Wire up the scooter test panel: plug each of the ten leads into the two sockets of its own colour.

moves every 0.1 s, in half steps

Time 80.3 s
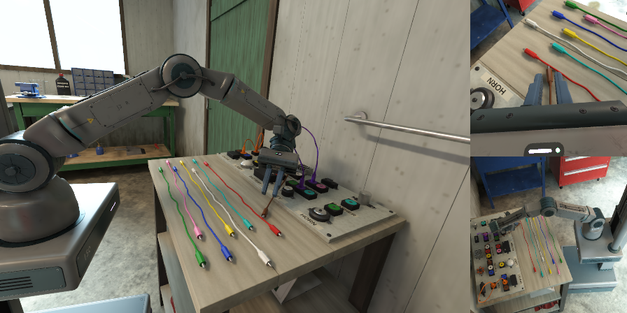C518 R523566375472565429407501537018e461496390

hold
R498514491500498500500
R493528482500496500500
R492538478
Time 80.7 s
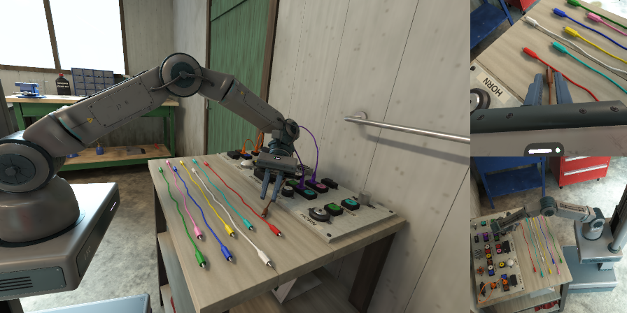C518 R522570373473565429407501535018e461495390

R492540480500498500500
R495538485
R496530489
R499516494
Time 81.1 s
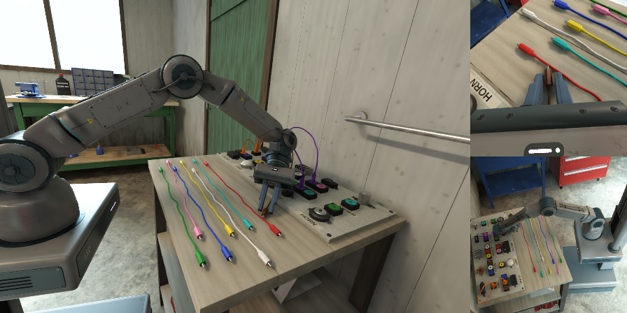C518 R521577370474565429406500535018e462496389

hold
R500504498500500500482
hold
hold
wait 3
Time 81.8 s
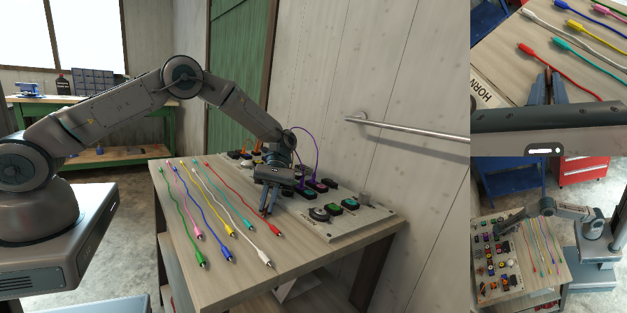C518 R521577370474565428406501535012e462497389

R502486502
R503466507502500498500
R505436519509502494500
R504418533516504489500
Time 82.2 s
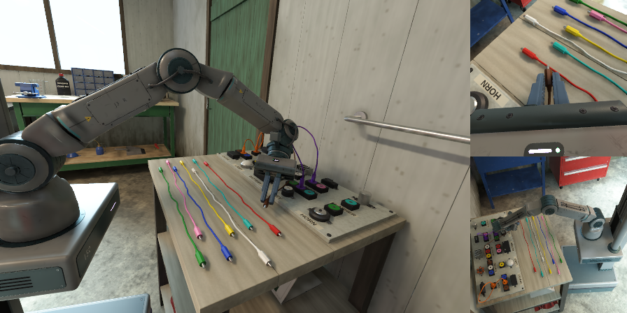C518 R521570371475567430407501535012e460493388

R500416557523506484500
R492428576528508483500
R480448594530510481500
R471468600530510481500
